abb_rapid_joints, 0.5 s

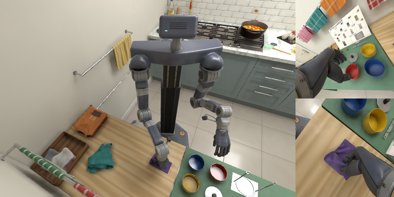R joints -9 29 -17 67 7 -96 -40, 450 -97 845, -27 -56 -78, 34 71 -62, 3, tips 15 34 126, 21 53 126, 4 51 126, -12 47 122, -28 49 109. L joints 19 -1 1 125 18 -79 -20, 429 253 1003, 18 -2 -98, -98 8 -18, 47, tips 15 -16 125, 21 -78 125, 4 -78 125, -13 -78 122, -28 -80 109. Torso joints 682. Base. Camera 819 -77 1899, -66 -9 -75, -7 100 -6
T_ROB_R: MoveAbsJ [-9.0,29.5,-17.0,66.8,7.5,-96.1,-39.5], vmax, fine, tool0;
T_ROB_R: g_MoveTo 3.3;
T_ROB_R: Set_thumb [15.4,33.7,125.5];
T_ROB_R: Set_index [21.4,52.5,125.9];
T_ROB_R: Set_middle [4.0,51.3,125.9];
T_ROB_R: Set_ring [-12.4,47.2,122.3];
T_ROB_R: Set_little [-28.1,48.8,109.3];
T_ROB_L: MoveAbsJ [18.8,-1.3,0.7,125.0,18.2,-79.3,-20.1], vmax, fine, tool0;
T_ROB_L: g_MoveTo 47.2;
T_ROB_L: Set_thumb [14.8,-15.5,124.7];
T_ROB_L: Set_index [21.1,-77.7,125.5];
T_ROB_L: Set_middle [4.3,-77.8,125.4];
T_ROB_L: Set_ring [-12.7,-78.3,121.8];
T_ROB_L: Set_little [-27.7,-80.3,109.0];
Set_torso [682.5];
Set_base [0.0,0.0,0.0];

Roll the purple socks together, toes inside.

T_ROB_R: MoveAbsJ [-15.7,37.4,-20.4,50.8,5.3,-95.7,-37.6], vmax, fine, tool0;
T_ROB_R: g_MoveTo 0.0;
T_ROB_R: Set_thumb [16.7,56.3,117.5];
T_ROB_R: Set_index [20.2,41.7,121.3];
T_ROB_R: Set_middle [4.8,46.2,122.9];
T_ROB_R: Set_ring [-12.2,46.5,121.9];
T_ROB_R: Set_little [-28.0,48.8,109.3];
T_ROB_L: g_MoveTo 47.1;
T_ROB_L: Set_thumb [14.8,-14.8,124.5];
T_ROB_L: Set_index [21.1,-78.0,125.3];
T_ROB_L: Set_middle [4.3,-77.9,125.3];
T_ROB_L: Set_ring [-12.3,-77.6,121.2];
T_ROB_L: Set_little [-28.3,-79.7,109.5];
Set_base [0.2,0.2,0.0];
